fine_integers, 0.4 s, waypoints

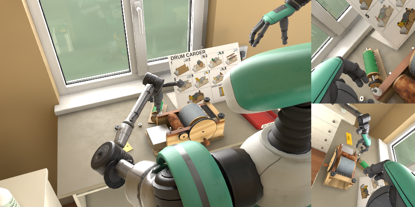R 477 -335 1280, -1 1 -100, 28 96 1, 96, tips 15 -12 123, 21 106 124, 4 106 125, -13 107 122, -28 104 102. L 605 81 1005, 0 1 -100, -96 27 0, 30, tips 15 -24 125, 23 -69 126, 7 -69 126, -10 -40 66, -21 -39 59. Base. Camera -215 330 1655, 77 -23 -59, -32 -95 -5
47729,-33511,128041,-4445,-31020,-158,9600,1493,-1205,12306,2111,10566,12423,395,10634,12532,-1254,10670,12162,-2815,10437,10222,60457,8140,100478,-18998,24956,100,3019,1540,-2393,12460,2336,-6893,12555,670,-6931,12587,-990,-4041,6563,-2127,-3891,5947,0,0,0

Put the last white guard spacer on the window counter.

47729,-33520,128039,-4447,-31019,-160,9600,1492,-1200,12307,2112,10562,12425,393,10631,12533,-1256,10666,12164,-2816,10434,10224,60213,7021,98281,-18966,24907,205,3022,1555,-2388,12462,2332,-6888,12556,668,-6935,12584,-996,-4059,6566,-2098,-3890,5947,-1,1,1
